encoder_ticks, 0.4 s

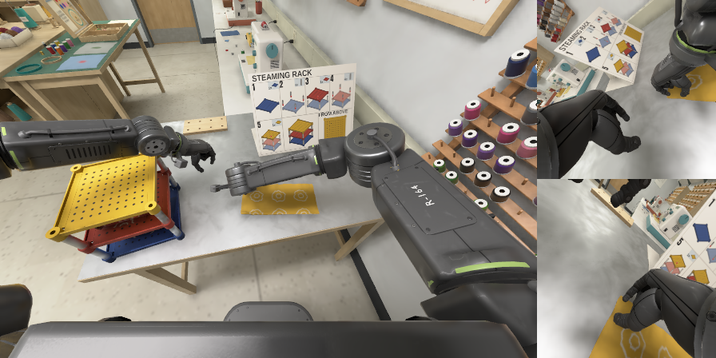R joints 84 2 -114 88 43 -70 104, 513 82 13, 2 0 -100, 100 0 2, 12, tips 12 22 104, 12 57 106, 5 36 62, -8 34 55, -18 33 50. L joints 106 55 -125 107 80 -31 19, 535 199 109, 1 0 -100, -79 61 0, 17, tips 13 -18 104, 13 -60 105, 6 -36 63, -8 -34 56, -18 -33 50. Torso joints 697. Base. Head 0 52. Camera 128 1 560, 61 0 -79, 0 -100 0
3001,2073,751,3046,2539,1254,3232,12,12,22,104,12,57,106,5,36,62,-8,34,55,-18,33,50,3259,2676,631,3265,2961,1692,2269,17,13,-18,104,13,-60,105,6,-36,63,-8,-34,56,-18,-33,50,697,0,0,2048,2047,2640

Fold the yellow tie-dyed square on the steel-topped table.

2997,2071,748,3043,2536,1255,3234,10,12,26,104,13,54,105,5,36,63,-8,34,56,-18,33,50,3258,2675,632,3263,2964,1692,2266,18,13,-19,104,12,-60,105,6,-36,63,-8,-34,56,-17,-33,49,697,0,0,2048,2048,2640
